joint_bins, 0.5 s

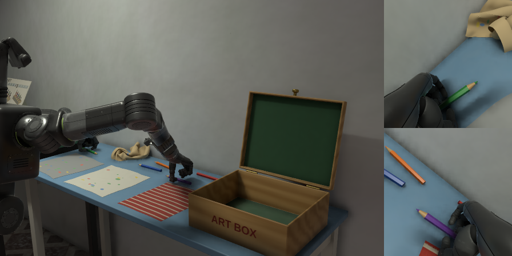R joints -38 115 19 104 58 -31 67, 525 -432 5, 1 0 -100, 99 -17 1, 14, tips 17 26 106, 17 68 107, 6 43 74, -10 40 66, -22 39 60. L joints 87 42 -86 88 -122 54 -141, 635 181 4, 0 0 -100, -97 26 -1, 14, tips 17 -26 107, 17 -68 108, 6 -43 74, -10 -40 66, -22 -39 59. Torso joints 174. Base. Camera -765 -1268 615, 83 50 -25, 51 -86 -1

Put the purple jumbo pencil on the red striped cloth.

126 128 129 128 126 129 130 39 128 128 128 128 128 128 128 128 128 128 128 128 128 128 128 127 128 128 128 127 127 128 38 128 128 128 128 128 128 128 128 128 128 128 128 128 128 128 128 128 128 128
